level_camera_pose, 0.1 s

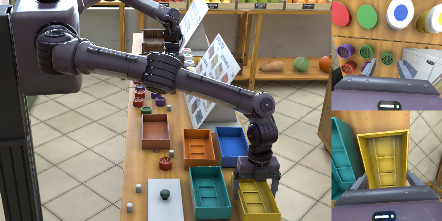R 273 804 1047, 0 100 0, 100 0 5, 99. L 36 777 1836, 0 100 0, 100 0 4, 60. Base. Camera 840, 1 45 89, 100 -2 0
R568701512500600500600500505099 L509694709500600500600500504060 B500500500

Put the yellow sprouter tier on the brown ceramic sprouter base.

R568700512500600500600500505088
